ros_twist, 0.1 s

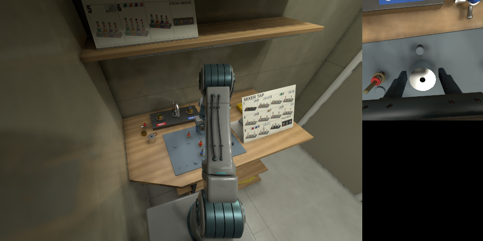R 554 -188 45, 0 0 -100, 0 -100 0, 62. Base. Head -17 46. Camera 1 127 772, 67 -20 -72, -29 -96 0

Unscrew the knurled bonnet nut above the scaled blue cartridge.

twist: {linear: {x: 0.003, y: -0.001, z: 0.048}, angular: {x: 0.00, y: 0.00, z: 0.00}}
gripper: {position: 0.062}
cmd_vel: {linear: {x: 0.000, y: 0.000}, angular: {z: 0.00}}
head: {pan: 0.00, tilt: 0.00}
